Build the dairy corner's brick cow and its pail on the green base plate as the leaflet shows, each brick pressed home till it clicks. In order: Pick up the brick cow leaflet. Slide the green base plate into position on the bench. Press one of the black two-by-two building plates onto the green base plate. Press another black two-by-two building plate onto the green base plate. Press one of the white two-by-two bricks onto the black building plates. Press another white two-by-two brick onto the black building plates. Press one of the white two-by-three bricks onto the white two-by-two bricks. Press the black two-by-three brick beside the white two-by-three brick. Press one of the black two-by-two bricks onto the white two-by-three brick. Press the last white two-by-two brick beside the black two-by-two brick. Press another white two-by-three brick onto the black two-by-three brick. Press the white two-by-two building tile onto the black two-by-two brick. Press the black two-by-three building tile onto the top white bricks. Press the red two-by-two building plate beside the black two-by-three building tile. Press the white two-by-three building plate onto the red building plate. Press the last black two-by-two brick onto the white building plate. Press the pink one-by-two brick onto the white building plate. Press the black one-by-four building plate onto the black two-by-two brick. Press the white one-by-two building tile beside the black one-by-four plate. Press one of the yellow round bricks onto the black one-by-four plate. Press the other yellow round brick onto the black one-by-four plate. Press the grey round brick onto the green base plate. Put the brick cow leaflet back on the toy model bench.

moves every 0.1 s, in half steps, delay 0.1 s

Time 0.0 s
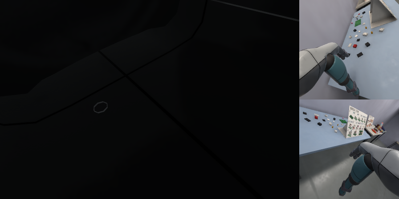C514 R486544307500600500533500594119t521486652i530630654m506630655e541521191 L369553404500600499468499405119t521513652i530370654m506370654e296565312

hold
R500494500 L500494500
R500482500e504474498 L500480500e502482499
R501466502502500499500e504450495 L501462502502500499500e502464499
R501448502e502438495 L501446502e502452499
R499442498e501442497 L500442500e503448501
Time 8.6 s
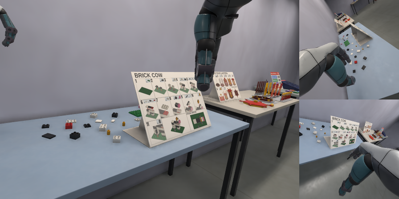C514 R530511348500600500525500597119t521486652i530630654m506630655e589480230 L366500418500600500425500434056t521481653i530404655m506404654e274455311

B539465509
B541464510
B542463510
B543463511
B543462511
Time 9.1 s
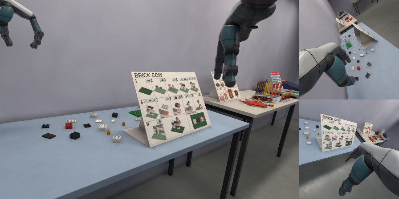C514 R550511368500600500522500598119t521486652i530630654m506630655e612480252 L383500432500600500428500431056t521481653i530404655m506404654e294455321

B544461511
B544460510
B545460511
B546460511
B546460511
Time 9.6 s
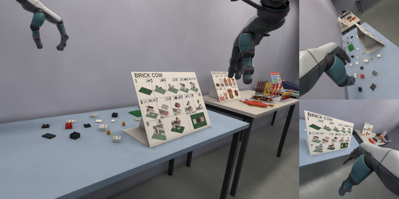C514 R570511391500600500518500598119t521486652i530630654m506630655e637480277 L401500448500600500430500428056t521481653i530404655m506404654e317455334

B546459511
B547459512
B547458512
B547458511
B547458511
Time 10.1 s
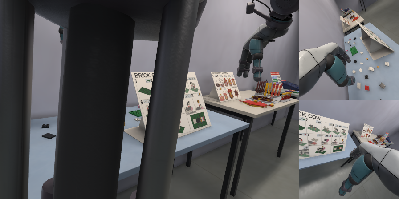C514 R590511416500600500513500599119t521486652i530630654m506630655e662480305 L419500466500600500434500425056t521481653i530404655m506404654e339455348

B547459512
B547459512
B547459511
B546459511
B546460511
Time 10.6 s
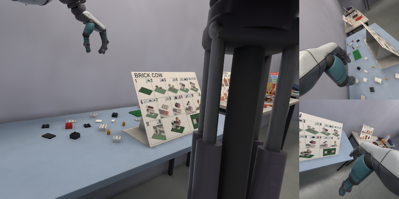C514 R609511442500600500509500600119t521486652i530630654m506630655e686480334 L436500485500600500437500423056t521481653i530404655m506404654e362455363

B545460511
B545461511
B544461511
B543462511
B542462510
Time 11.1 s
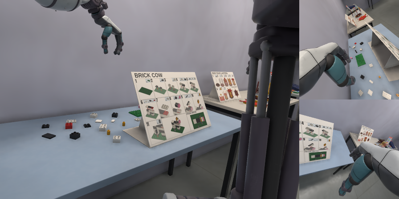C514 R627511467500600500505500600119t521486652i530630654m506630655e708480363 L452500503500600500440500420056t521481653i530404655m506404654e383455379

B542463510
B541464510
B539465510
B538466509
B537467509
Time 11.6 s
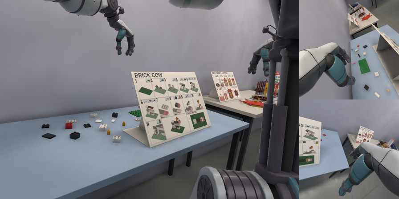C514 R642511491500600499501501600119t521486652i530630654m506630655e727480390 L466501520500600500443500418056t521481653i530404655m506404654e401455394

B536469509
B535470508
B533470508
B532471508
B530473508
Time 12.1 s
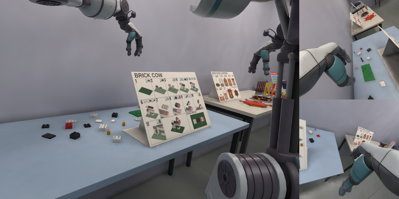C514 R654511512500600499498501600119t521486652i530630654m506630655e742480414 L477501535500600500446500416056t521481653i530404655m506404654e417455407

B529475507
B527476506
B525478506
B523479506
B522480506
